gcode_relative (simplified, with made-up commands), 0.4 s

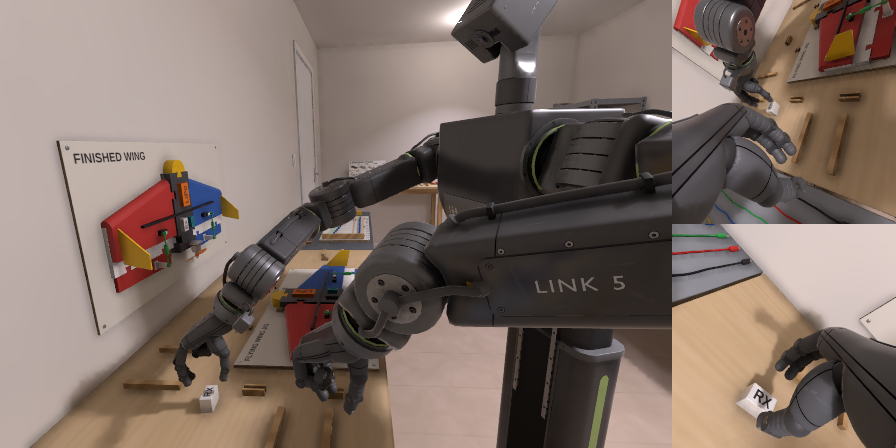R 627 54 60, 0 0 -100, 99 -14 0, 43, tips 12 12 105, 20 67 106, 5 67 106, -8 34 56, -18 33 50. L 437 249 151, 0 0 -100, -58 82 0, 22, tips 13 -22 104, 20 -56 105, 6 -56 105, -8 -34 55, -18 -33 50. Base. Camera 489 564 426, -17 -96 -23, -98 18 -3

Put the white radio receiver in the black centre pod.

T1 G91 G1 X0.0 Y0.0 Z0.0 A0.0 B0.0 C0.0 S42.5
T2 G91 G1 X13.8 Y7.0 Z0.0 A0.0 B0.2 C16.0 S21.9
